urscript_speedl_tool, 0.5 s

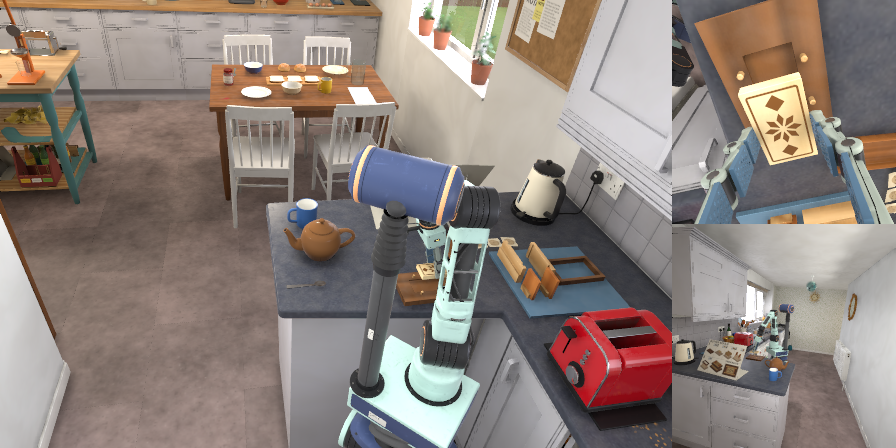R 383 1004 1164, 27 96 7, -22 -1 98, 57. Base. Camera 2020, 4 59 80, 100 -7 0

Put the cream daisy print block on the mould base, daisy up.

speedl(in_tool([0.038, 0.004, 0.056, 0.04, -0.02, -0.01]), a=5)
rq_move(170)
set_base([0.000, 0.000, 0.000])
